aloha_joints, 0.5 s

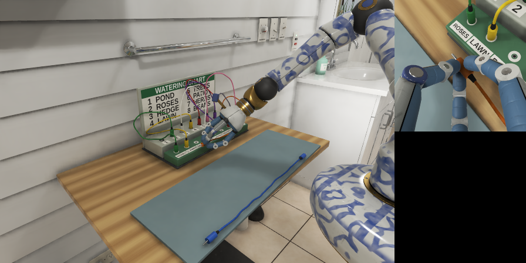R joints 40 53 55 117 36 14 25, 533 202 77, 26 73 -64, 53 -66 -54, 8, tips 0 -9 146, 13 6 147, -12 6 147. Torso joints 516. Base. Camera -53 631 446, 76 -50 -42, -56 -83 -1
[0.706, 0.917, 0.958, 2.034, 0.621, 0.237, 0.428, 0.06, 0.000, -0.009, 0.146, 0.013, 0.006, 0.147, -0.012, 0.006, 0.147, 0.516, 0.000, 0.000, 0.000]

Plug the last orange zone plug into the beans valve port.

[0.732, 1.005, 1.007, 2.038, 0.617, 0.157, 0.369, 0.00, 0.000, -0.008, 0.145, 0.004, 0.005, 0.143, -0.004, 0.004, 0.144, 0.516, 0.000, 0.000, 0.000]
